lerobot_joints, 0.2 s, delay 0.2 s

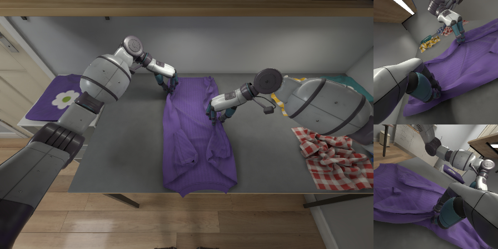R joints 76 55 -59 113 96 -59 -43, 605 -127 849, 0 13 -99, 8 99 13, 0, tips 21 45 154, 30 63 155, 7 61 153. L joints 77 26 -38 76 84 -82 -57, 808 88 848, -1 -13 -99, -6 99 -12, 0, tips 21 -48 154, 31 -64 155, 7 -61 153. Torso joints 424. Base. Head 0 54. Camera 214 0 1366, 58 0 -81, 0 -100 0
{"right_j1.pos": 76.2, "right_j2.pos": 55.4, "right_j3.pos": -58.7, "right_j4.pos": 112.7, "right_j5.pos": 95.9, "right_j6.pos": -58.9, "right_j7.pos": -42.8, "right_grip.pos": 0, "right_thumb_x.pos": 21.3, "right_thumb_y.pos": 44.5, "right_thumb_z.pos": 153.9, "right_index_x.pos": 29.9, "right_index_y.pos": 63.4, "right_index_z.pos": 155.2, "right_middle_x.pos": 6.6, "right_middle_y.pos": 61.2, "right_middle_z.pos": 153.1, "left_j1.pos": 77.4, "left_j2.pos": 26.0, "left_j3.pos": -37.6, "left_j4.pos": 76.4, "left_j5.pos": 83.5, "left_j6.pos": -82.4, "left_j7.pos": -56.8, "left_grip.pos": 0, "left_thumb_x.pos": 20.9, "left_thumb_y.pos": -48.3, "left_thumb_z.pos": 153.8, "left_index_x.pos": 31.2, "left_index_y.pos": -63.7, "left_index_z.pos": 155.3, "left_middle_x.pos": 6.9, "left_middle_y.pos": -61.0, "left_middle_z.pos": 153.2, "t1.pos": 423.8, "forward.pos": 0.0, "left.pos": 0.0, "turn_left.pos": 0.0, "pan.pos": 0.0, "tilt.pos": 54.3}

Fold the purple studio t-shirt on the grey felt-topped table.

{"right_j1.pos": 74.6, "right_j2.pos": 54.4, "right_j3.pos": -58.0, "right_j4.pos": 112.1, "right_j5.pos": 97.1, "right_j6.pos": -56.9, "right_j7.pos": -44.1, "right_grip.pos": 0, "right_thumb_x.pos": 26.8, "right_thumb_y.pos": 86.2, "right_thumb_z.pos": 134.3, "right_index_x.pos": 28.0, "right_index_y.pos": 35.2, "right_index_z.pos": 141.1, "right_middle_x.pos": 6.8, "right_middle_y.pos": 51.5, "right_middle_z.pos": 147.6, "left_j1.pos": 76.2, "left_j2.pos": 24.4, "left_j3.pos": -36.7, "left_j4.pos": 75.7, "left_j5.pos": 84.4, "left_j6.pos": -80.5, "left_j7.pos": -57.8, "left_grip.pos": 0, "left_thumb_x.pos": 26.2, "left_thumb_y.pos": -89.4, "left_thumb_z.pos": 133.8, "left_index_x.pos": 27.4, "left_index_y.pos": -35.3, "left_index_z.pos": 141.2, "left_middle_x.pos": 6.8, "left_middle_y.pos": -51.0, "left_middle_z.pos": 147.5, "t1.pos": 423.8, "forward.pos": 0.0, "left.pos": 0.0, "turn_left.pos": 0.0, "pan.pos": 0.0, "tilt.pos": 54.2}
